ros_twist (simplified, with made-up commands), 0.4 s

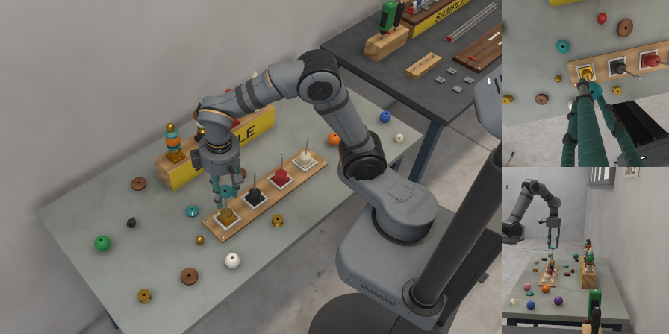R 493 177 1005, 0 0 -100, 32 -95 0, 49. Base. Camera -16 763 2027, 38 -53 -76, -82 -58 0

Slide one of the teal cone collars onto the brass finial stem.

twist: {linear: {x: 0.000, y: 0.000, z: -0.018}, angular: {x: 0.00, y: 0.00, z: 0.00}}
gripper: {position: 0.045}
cmd_vel: {linear: {x: 0.000, y: 0.000}, angular: {z: 0.000}}
